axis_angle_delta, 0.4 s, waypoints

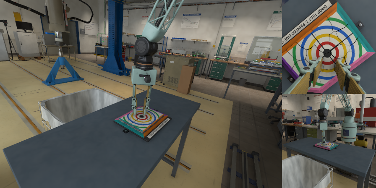R 801 38 899, 0 0 -100, 70 71 0, 41. Camera 423 563 1258, 54 -75 -37, -78 -62 9

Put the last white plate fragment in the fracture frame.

position: -0.1 -0.1 1.5
